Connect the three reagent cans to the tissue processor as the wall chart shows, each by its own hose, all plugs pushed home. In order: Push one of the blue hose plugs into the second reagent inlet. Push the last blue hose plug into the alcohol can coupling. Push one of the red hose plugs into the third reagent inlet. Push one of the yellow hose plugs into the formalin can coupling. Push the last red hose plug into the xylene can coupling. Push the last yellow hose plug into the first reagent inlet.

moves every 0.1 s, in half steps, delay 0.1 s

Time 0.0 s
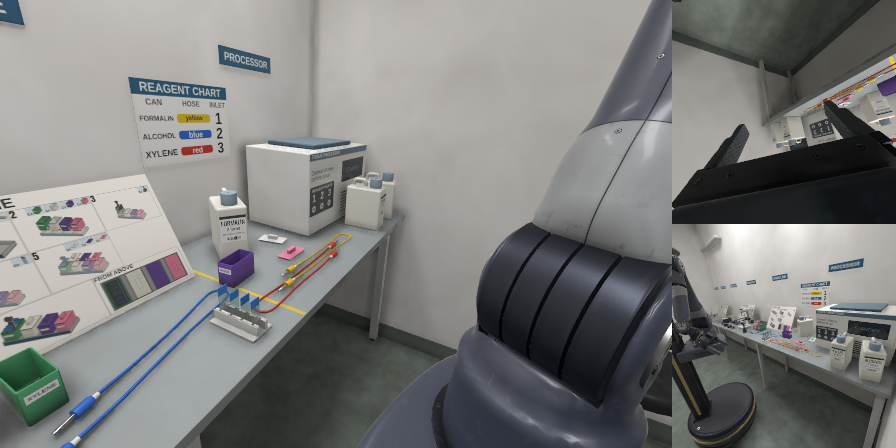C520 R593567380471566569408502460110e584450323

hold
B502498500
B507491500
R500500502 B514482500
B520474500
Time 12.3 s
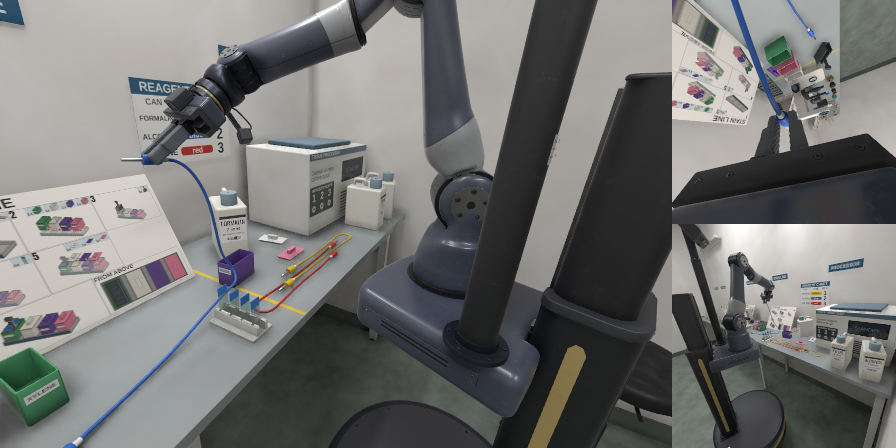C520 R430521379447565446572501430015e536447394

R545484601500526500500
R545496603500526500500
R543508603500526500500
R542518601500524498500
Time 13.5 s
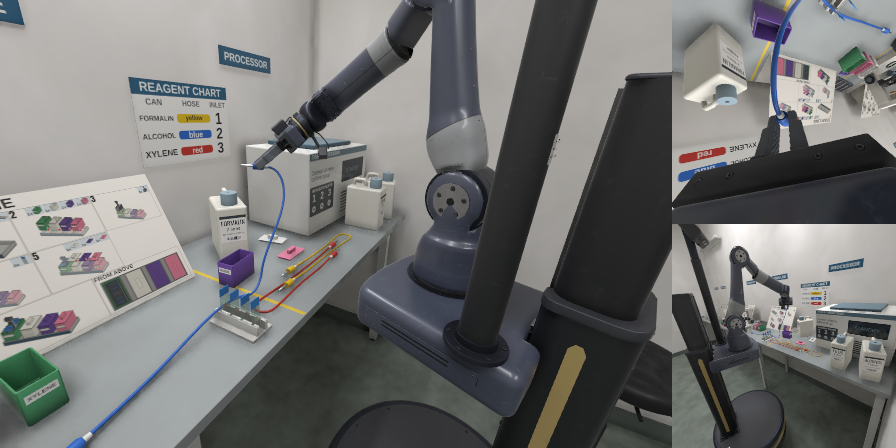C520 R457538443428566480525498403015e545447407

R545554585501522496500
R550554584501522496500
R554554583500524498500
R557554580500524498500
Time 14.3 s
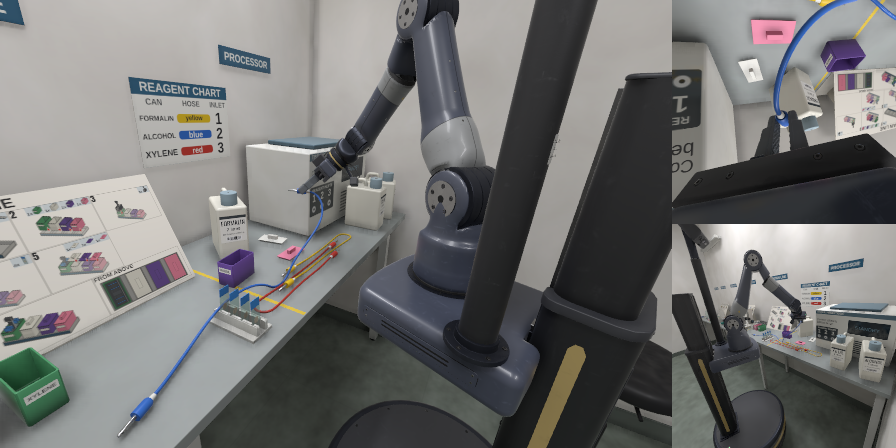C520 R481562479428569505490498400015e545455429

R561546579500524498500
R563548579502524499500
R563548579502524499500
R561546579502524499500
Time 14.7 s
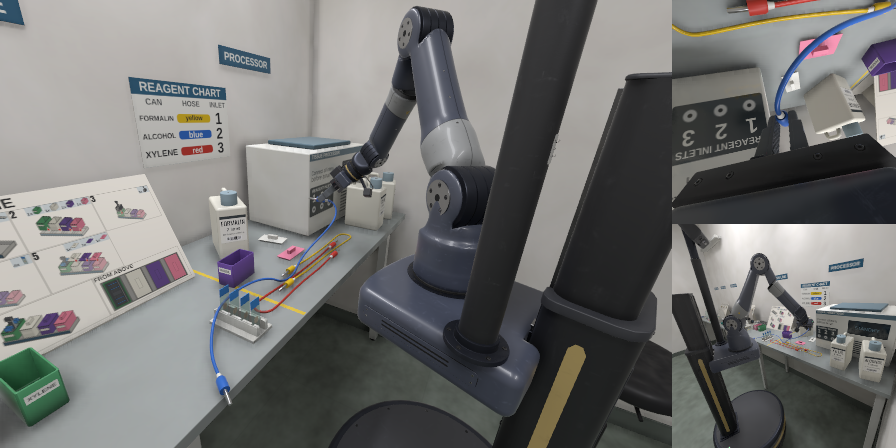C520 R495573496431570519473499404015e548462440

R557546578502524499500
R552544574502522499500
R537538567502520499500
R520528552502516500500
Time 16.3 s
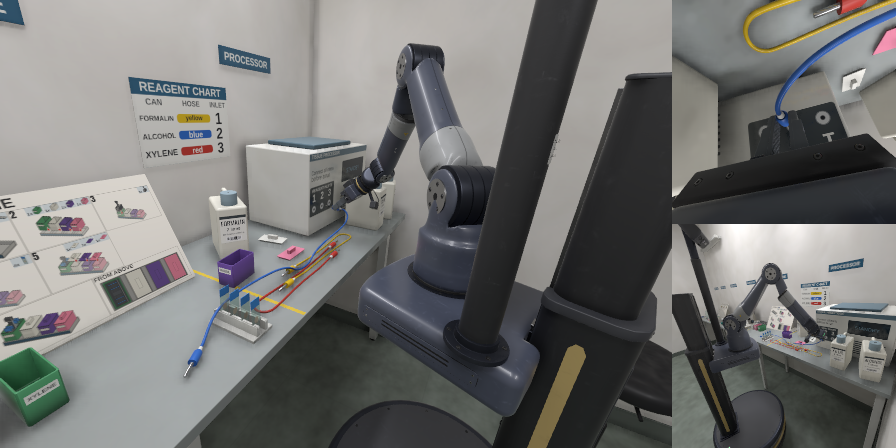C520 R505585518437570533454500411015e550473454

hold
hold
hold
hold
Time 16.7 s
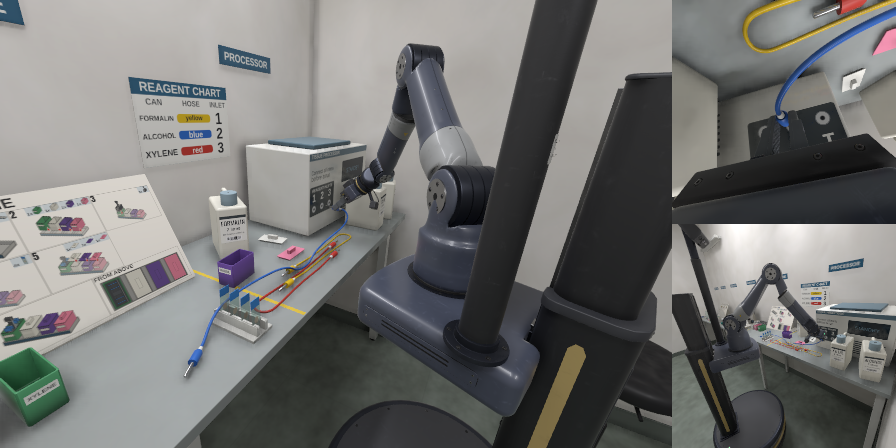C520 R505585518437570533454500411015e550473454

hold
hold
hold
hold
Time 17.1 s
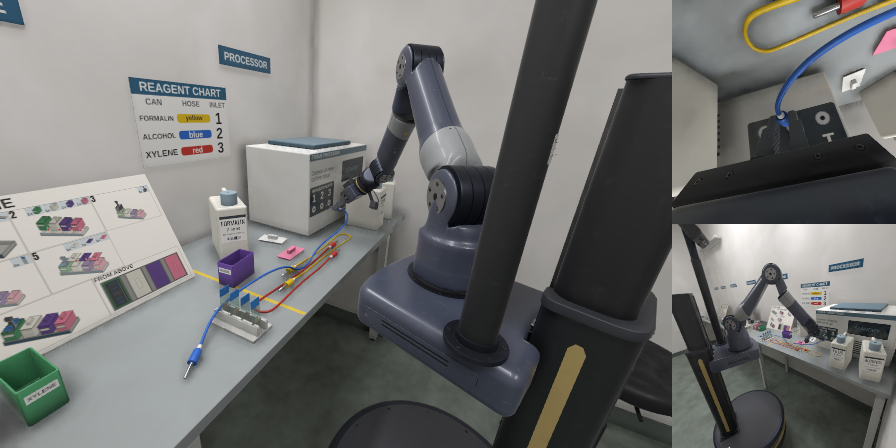C520 R505585518437570533454500411015e550473454

hold
hold
hold
hold
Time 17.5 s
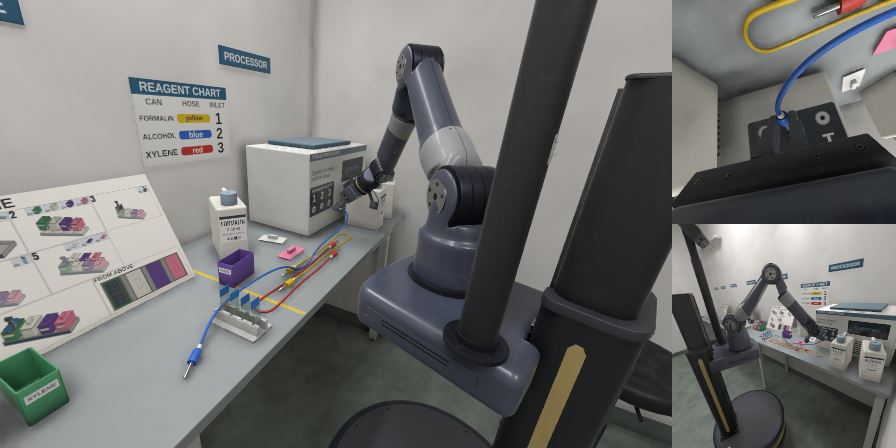C520 R505585518437570533454500411015e550473454

hold
hold
hold
hold
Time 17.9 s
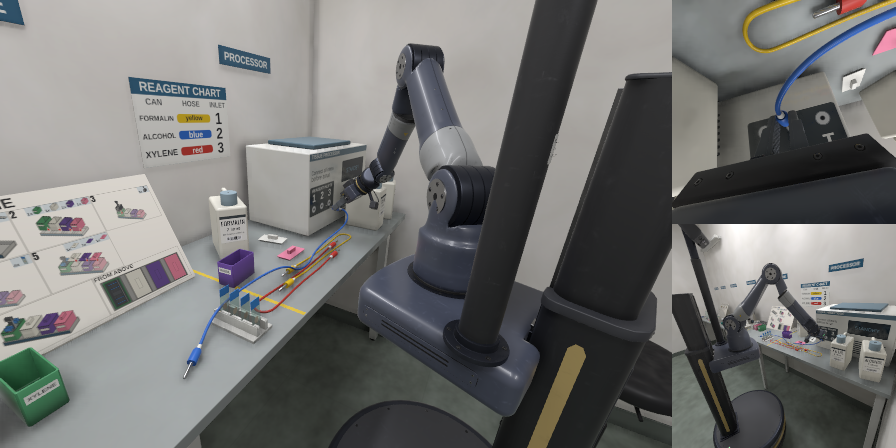C520 R505585518437570533454500411015e550473454

R495498497500502500500
R488496497499504498500
R486496499
R487498501
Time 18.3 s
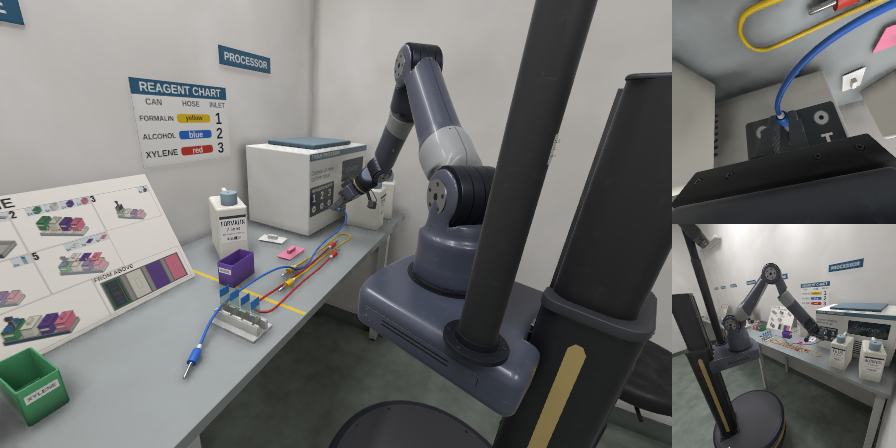C520 R502584518438571534452500412015e548472453

R489498502
R491498502
R491498504
R491498504
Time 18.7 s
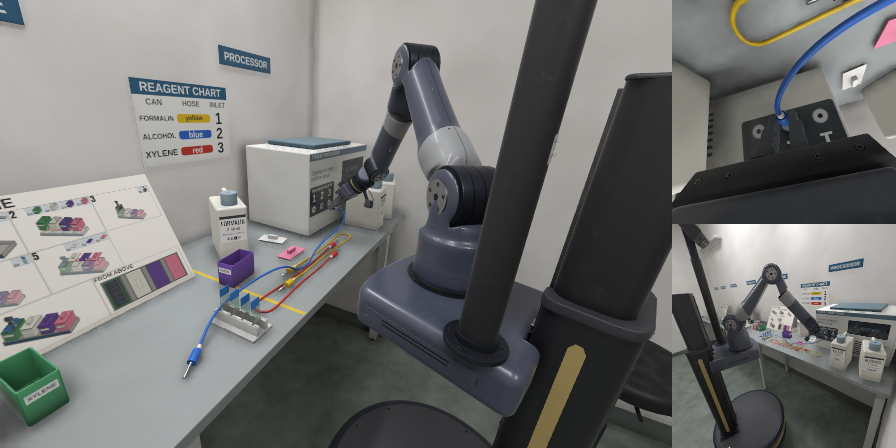C520 R500585518438571533452500412015e547473453

hold
R495496503501500502500
hold
hold
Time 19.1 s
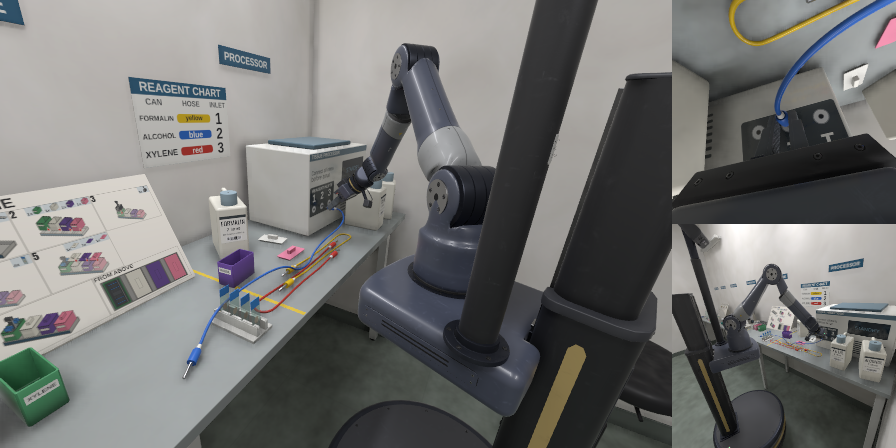C520 R500585519439572533452500412015e547473453

R488496505
R480498507
R477500509
R475500510
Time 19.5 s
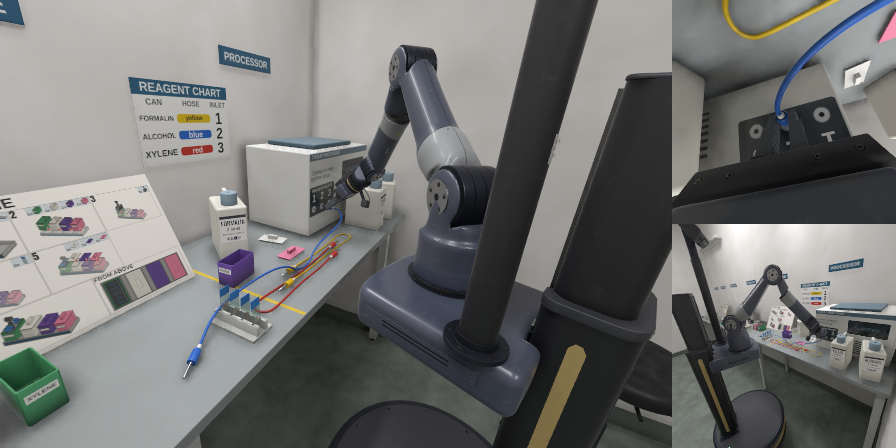C520 R497585520439571534452500412015e545474454

R474502512503500503500
R475502510503500505500
R468504515
R463504518500500502500
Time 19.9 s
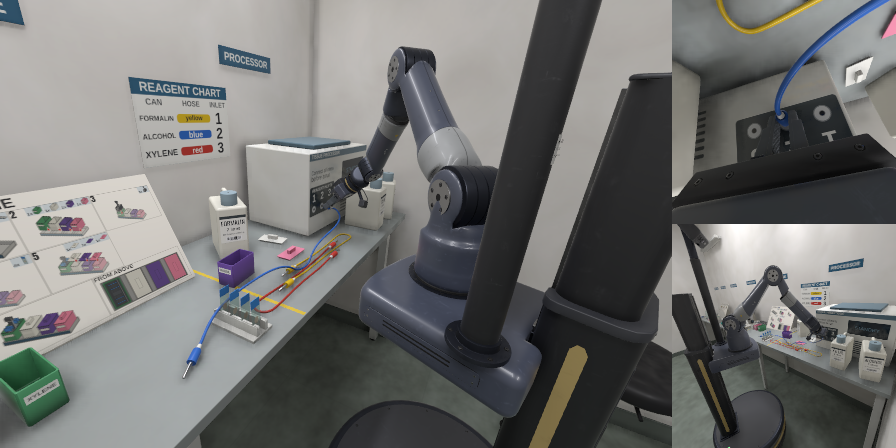C520 R496585521438571534452500412015e544475454

R463504518501500502500
R468504515505498505500
hold
R475502510501500502500
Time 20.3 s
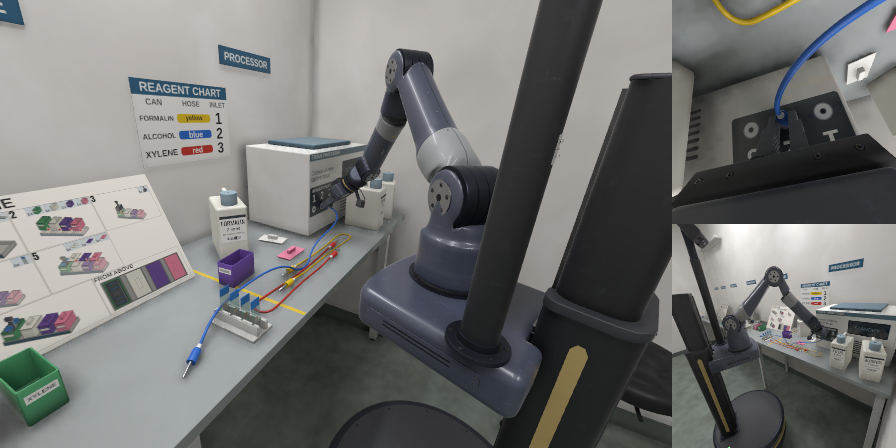C520 R494585522438571534452500412015e543476455

R486500505
R496498499501498502500
R501496496500498502500
R503496495
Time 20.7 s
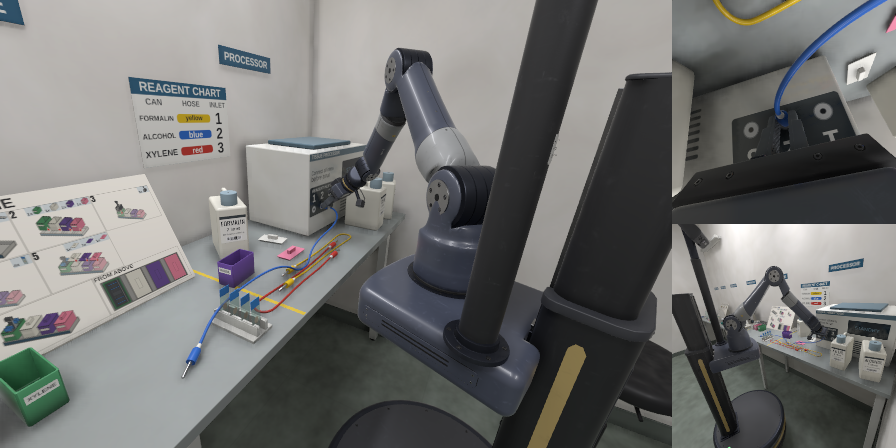C520 R494585522438571534452500412015e544475454

hold
hold
hold
hold
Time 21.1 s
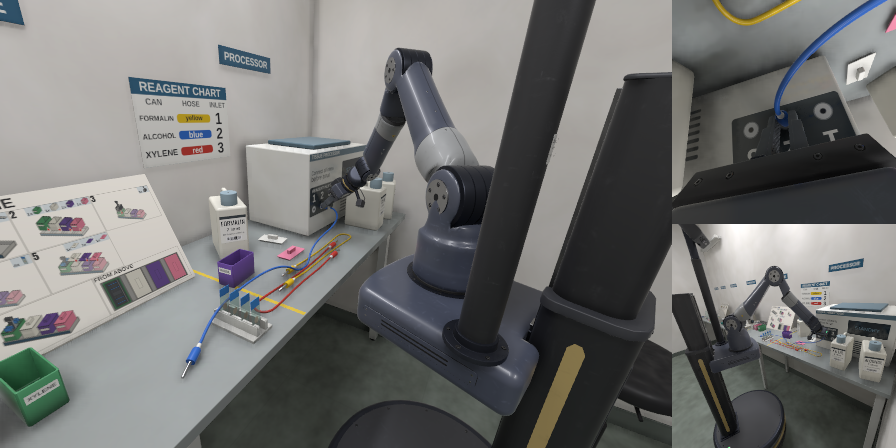C520 R494585522438571534452500412015e544475454

hold
hold
hold
hold
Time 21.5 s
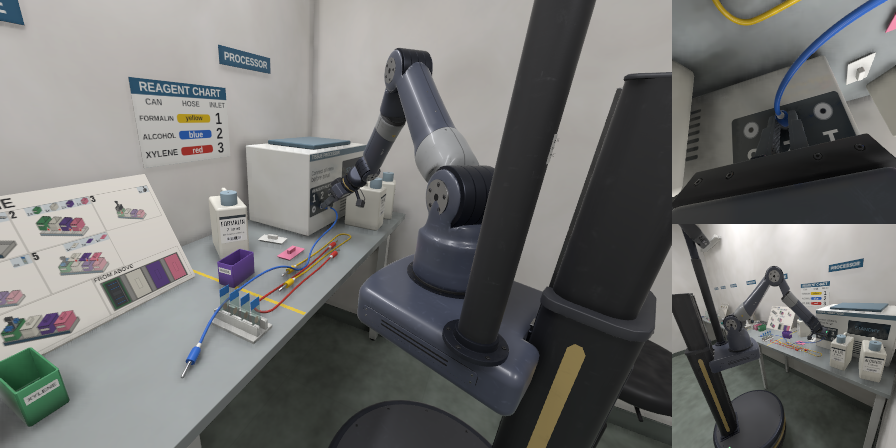C520 R494585522438571534452500412015e544475454

hold
hold
R505496495500500500517
hold
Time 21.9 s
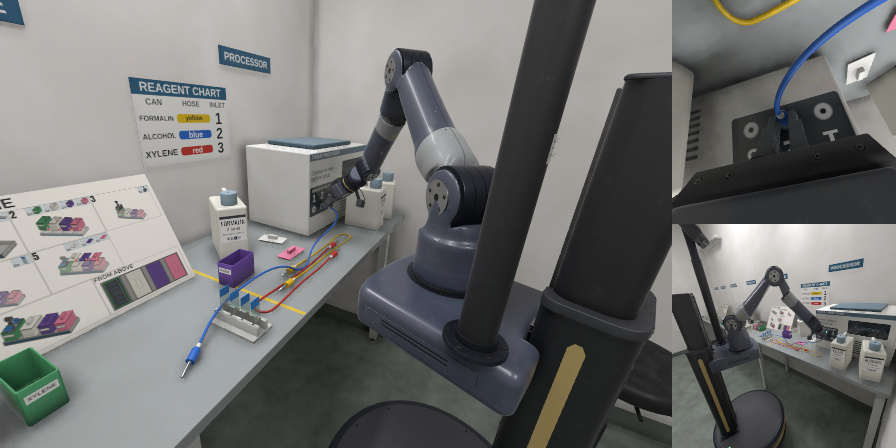C520 R494585522438571534452500412016e544475454

hold
R502498499
hold
hold
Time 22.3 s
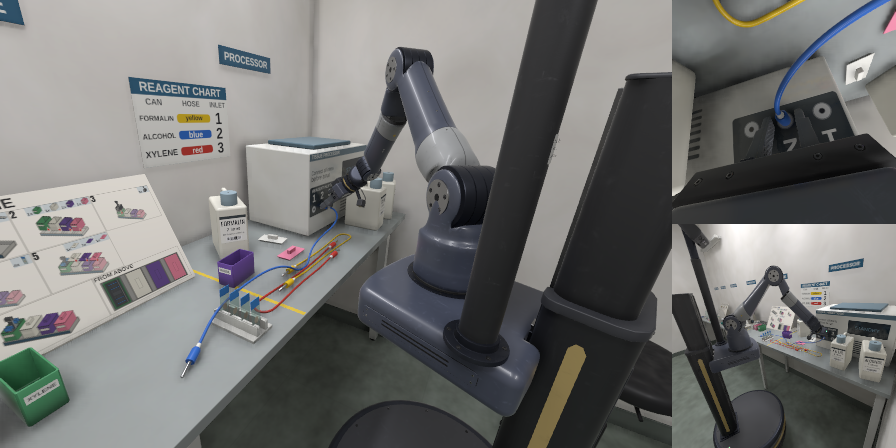C520 R495585522438571534452500412032e544475454

R514484491
R527470484
R533456475500498500500
R530450462500494498500
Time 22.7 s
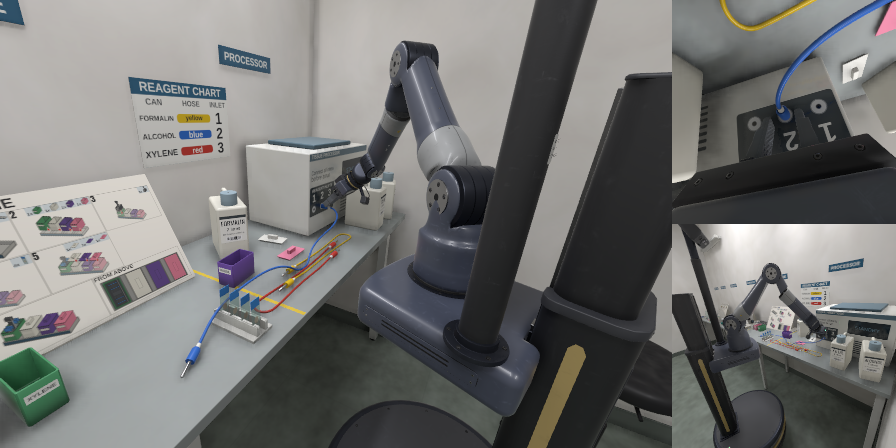C520 R499579518438571534452500412032e547470450

R514454444503484495500
R491462426504474493500
R471472415502468490500
R462480409502466490500
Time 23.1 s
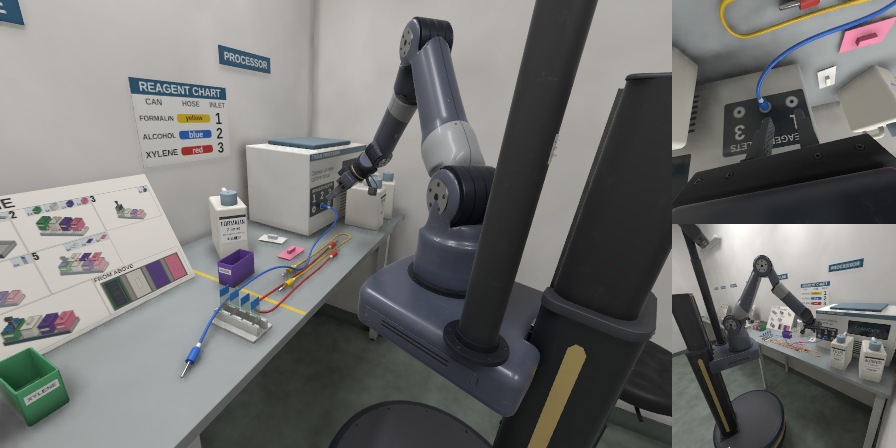C520 R499571506437573527465504406032e549463442

R458488410502464490500
R457494407502464490500
R457498407502464492500
R458498408502464492500
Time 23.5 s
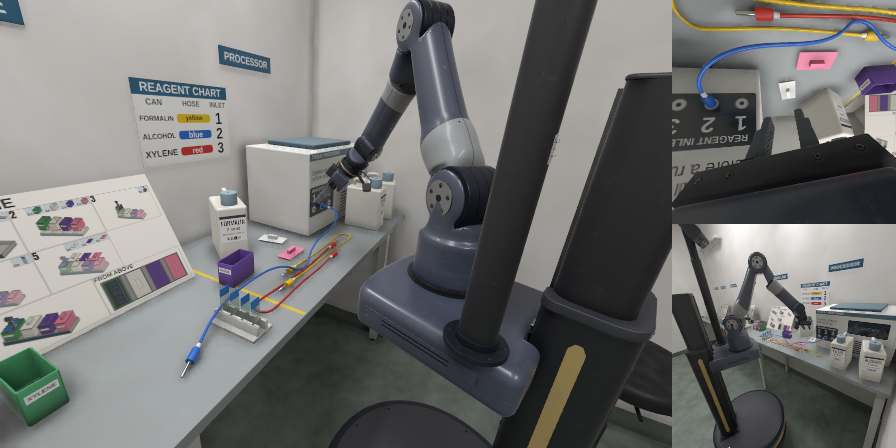C520 R488569483437578509495508400032e545457431

R459500406502464490500
R457502403502464490500
R459504406504464493500
R457506403504462493500
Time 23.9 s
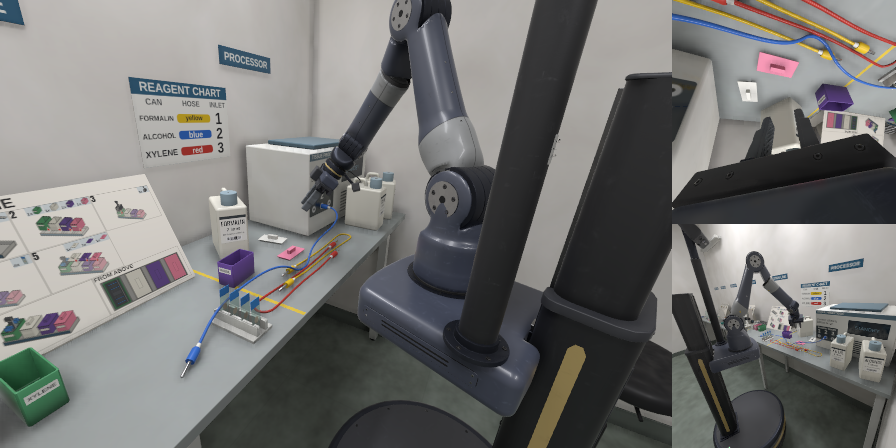C520 R479570463443582494523510403032e540454424

R461504406502464492500
R463504407502464492500
R463504405504464493500
R463504405504464493500
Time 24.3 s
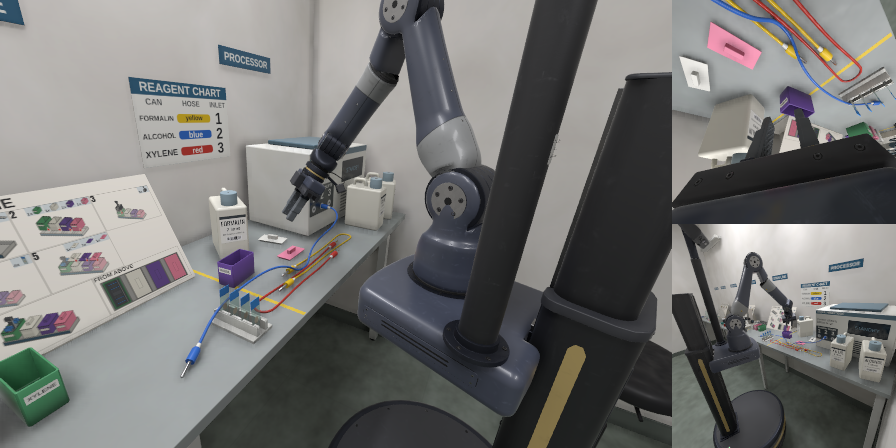C520 R470571442452586482550510414032e534453417

R467504408501464494500
R466504403501464494500
R465502405503464495500
R464500401503464495500
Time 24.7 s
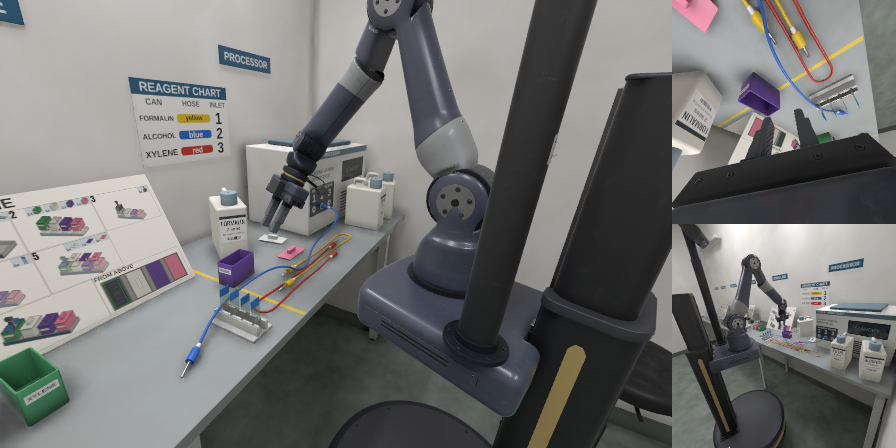C520 R462572421462588472572509431032e527454410

R466502401503464495500
R467504399503464495500
R467504399505464495500
R470506404505464495500
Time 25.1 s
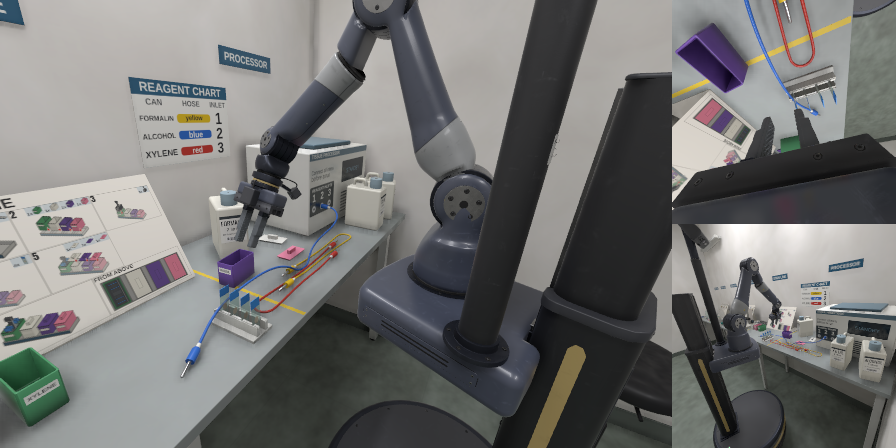C520 R454573400475591467588507453032e520456402

R471512407503464495500
R474518411505464495500
R475524414506464493500
R479532417506464493500
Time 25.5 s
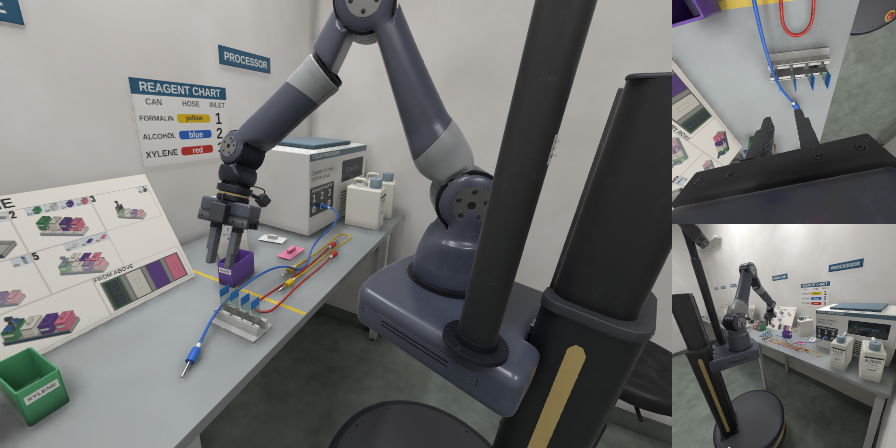C520 R447577380489593466598504480032e510461393

R482544422505466495500
R486554431505470497500
R491558444505478497500
R497554462502488499500
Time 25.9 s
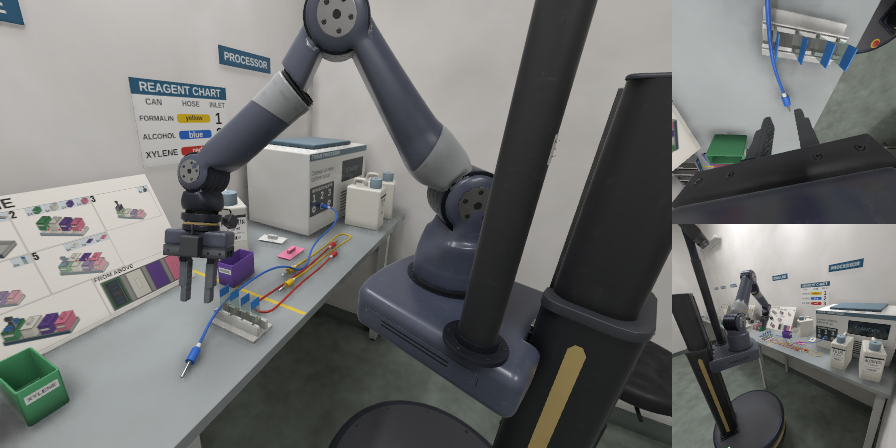C520 R443589365501595469600500502032e499470384

R501540480
R503528488
R501514496
hold
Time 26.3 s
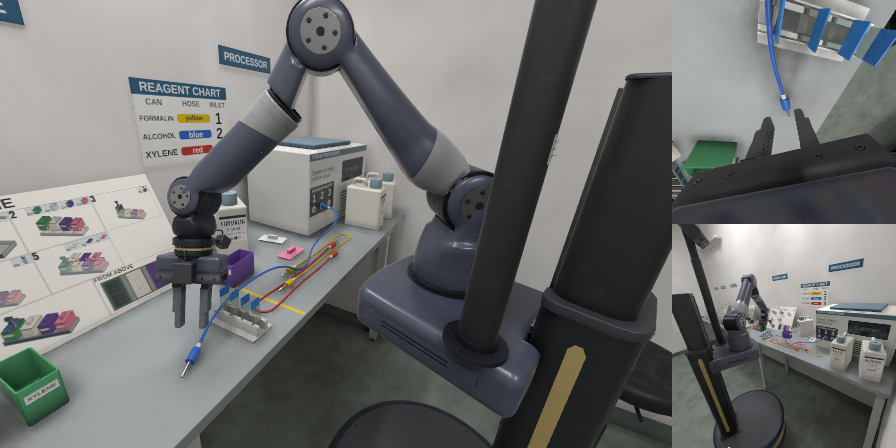C520 R443596362501595469600500504032e495474382

hold
hold
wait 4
R503498503
hold
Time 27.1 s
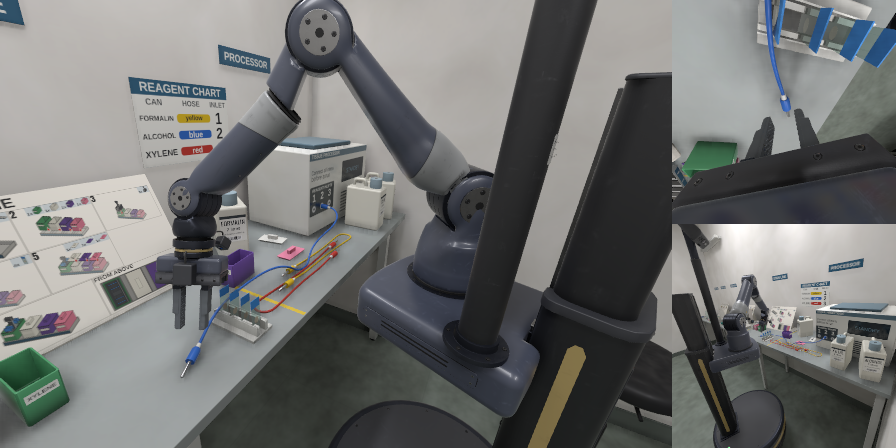C520 R443596362501595469600500504032e496474383

R502498500
hold
R502500500500500500493
R503512497500504500500
R505526495500510500500
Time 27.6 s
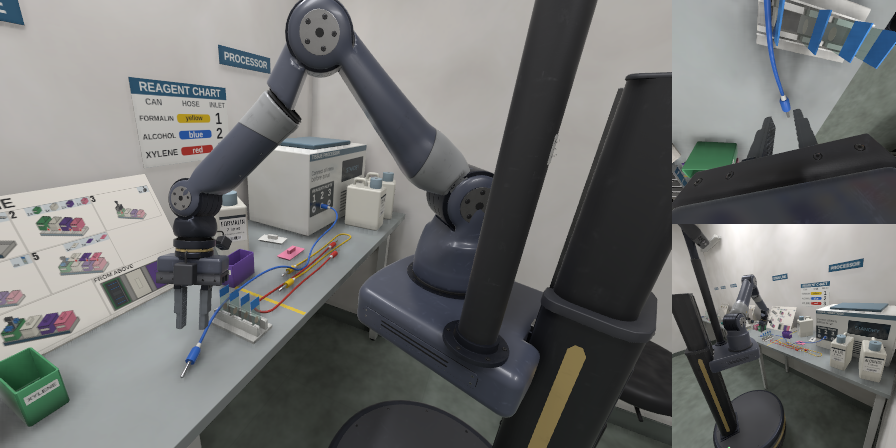C520 R443597362501595469600500503025e495475382

R506536491500512500500
R507542489500510500500
R505540489500508500500
R504534491500506500500
